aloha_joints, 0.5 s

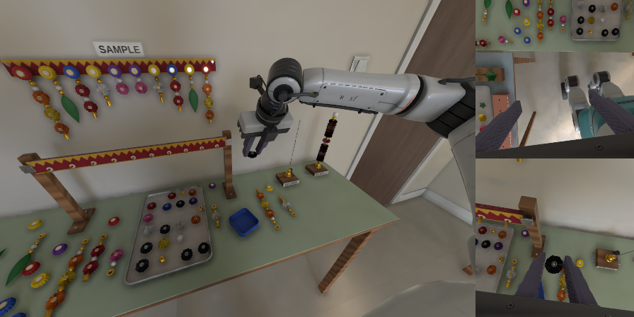R joints 120 56 -104 112 -97 81 -116, 535 -274 245, 50 -7 -86, -14 -99 0, 35. L joints 1 128 44 116 -34 103 -132, 260 267 378, 0 0 -100, 0 -100 0, 128. Torso joints 303. Head -26 33. Camera 150 -38 511, 75 -36 -55, -43 -90 0
[0.019, 2.242, 0.765, 2.019, -0.602, 1.804, -2.297, 1.00, 2.091, 0.978, -1.807, 1.946, -1.700, 1.407, -2.030, 0.27, 0.303, -0.446, 0.583]

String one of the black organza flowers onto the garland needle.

[0.019, 2.243, 0.765, 2.019, -0.602, 1.804, -2.297, 1.00, 2.186, 1.115, -1.773, 1.768, -1.650, 1.537, -2.259, 0.25, 0.303, -0.443, 0.583]
